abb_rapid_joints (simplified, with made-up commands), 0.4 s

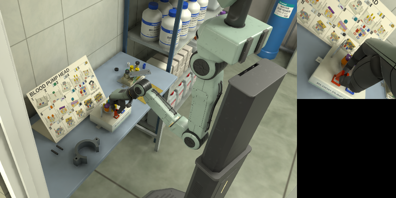R joints -9 -11 124 5 -73 -7, 490 104 115, 5 2 -100, 96 28 5, 0, tips 20 43 148, 21 70 150, 8 54 76, -13 51 67. Torso joints 784. Base. Camera -391 809 1257, 50 -54 -68, -66 -74 10
MoveAbsJ [-9.3,-10.8,123.6,4.9,-73.0,-6.8], v10, fine, tool0;
g_MoveTo 0.3;
Set_thumb [19.8,42.7,148.1];
Set_index [21.3,70.5,150.2];
Set_middle [8.2,53.7,75.9];
Set_ring [-13.4,51.3,67.2];
Set_torso [783.8];
Set_base [0.0,0.0,0.0];

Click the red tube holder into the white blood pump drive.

MoveAbsJ [-11.4,-8.5,122.3,1.1,-77.6,-4.6], v40, fine, tool0;
g_MoveTo 0.0;
Set_thumb [22.8,66.2,139.1];
Set_index [25.8,45.9,140.2];
Set_middle [8.1,53.7,76.0];
Set_ring [-13.4,51.3,68.2];
